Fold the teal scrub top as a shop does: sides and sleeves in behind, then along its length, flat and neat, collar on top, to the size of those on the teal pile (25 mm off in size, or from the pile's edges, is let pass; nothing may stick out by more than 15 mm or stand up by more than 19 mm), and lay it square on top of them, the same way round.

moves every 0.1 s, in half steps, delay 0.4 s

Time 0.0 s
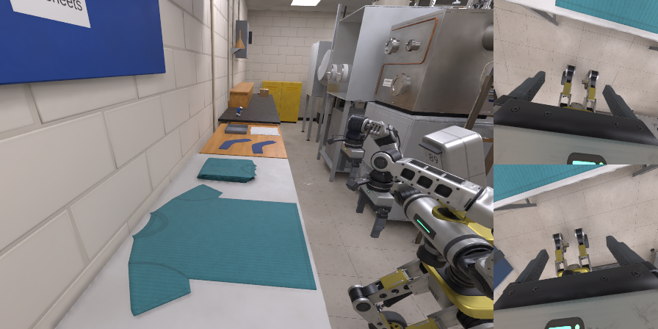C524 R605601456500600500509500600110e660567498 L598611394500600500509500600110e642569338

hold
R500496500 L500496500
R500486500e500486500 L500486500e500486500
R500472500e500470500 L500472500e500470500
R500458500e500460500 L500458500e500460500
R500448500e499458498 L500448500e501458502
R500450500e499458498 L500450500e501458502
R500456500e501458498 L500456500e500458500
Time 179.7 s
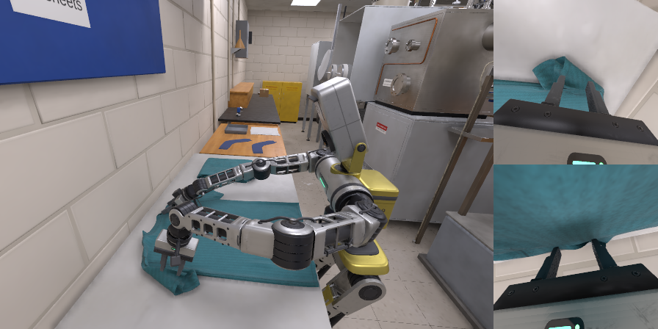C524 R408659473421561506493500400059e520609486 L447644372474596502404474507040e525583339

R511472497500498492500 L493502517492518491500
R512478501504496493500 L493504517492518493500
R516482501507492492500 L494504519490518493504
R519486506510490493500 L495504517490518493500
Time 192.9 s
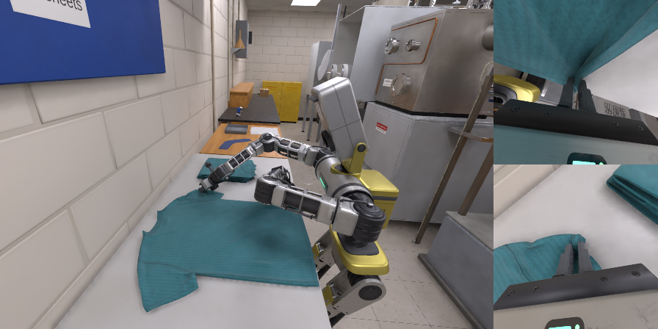C524 R442660518444573539557500582005e530590529 L566660487546588510479500598005e520595414

L499504496
hold
hold
hold
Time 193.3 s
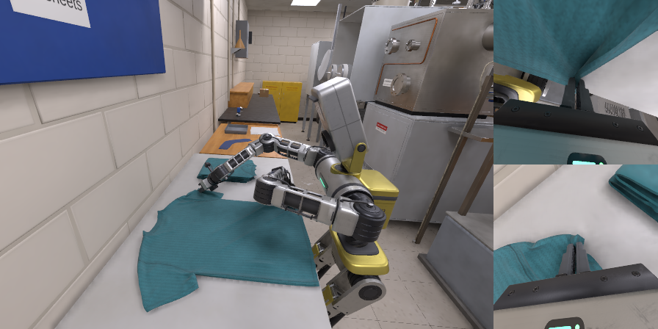C524 R441660517444573539557500582005e530590528 L566660485546588510479500598005e520595413

hold
R501494498 L501498498
R499482498 L501494496
R497472497500498500495 L501490496502500501500
R497470497 L501488496
R497468495500498500500 L499486498502502501500
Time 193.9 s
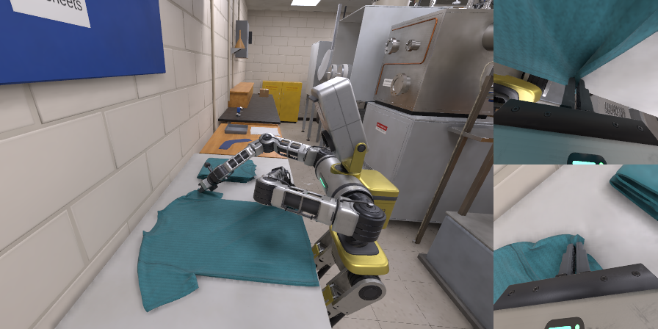C524 R441660517444573539557500582005e530591528 L566660485546588510479500598005e520595413

R498466493500496500500 L501486498
R498466491500496500500 L501488496502502501500
R496464491500496500500 L502488494502502501500
R496460484500492500500 L500486494502504501500
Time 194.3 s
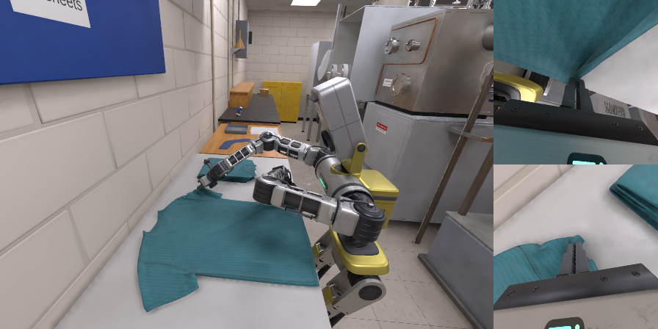C524 R441655516444573538556500583003e530588528 L566658484546588511479499598005e519594412

R497458480500490500500 L500486492502504501500
R497456476500488500500 L500486492502506501500
R496454470500486500500 L501486490502508501500
R495452461500484500500 L500486487502508499500
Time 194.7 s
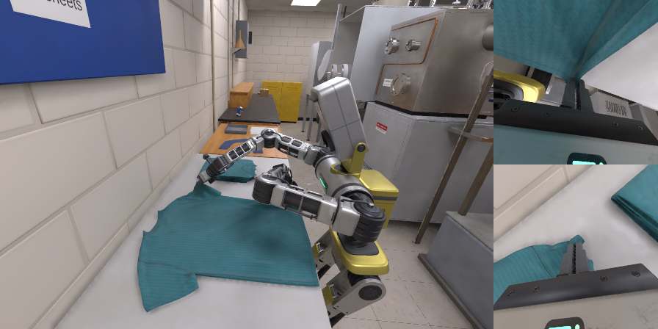C524 R440646514442573536553500585003e531585529 L566655484546588511481498598005e519592411

R494452455500480500500 L501486484502508499500
R493454446500478500500 L501486482502510501500
R493456438500474500500 L500486479502512501500
R494460429500472500500 L500488477504514499500
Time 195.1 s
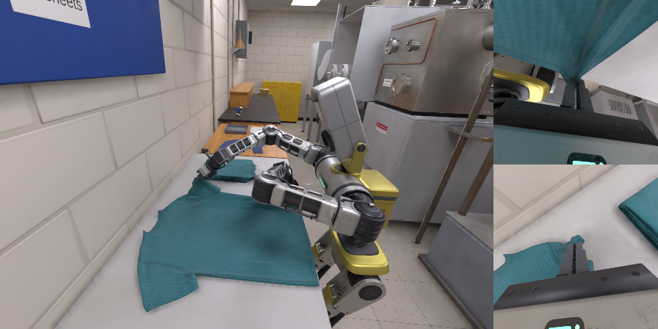C524 R440637508439573531545500589003e532580529 L566652482546588510486496599005e518591409

R493466425500470500500 L499490475504516499500e496492486
R492470419500468500500 L499494475502516501500e496494486
R493478417500466500500 L499496475502516501500e496498486
R492494412500464500500 L500498473504516499500
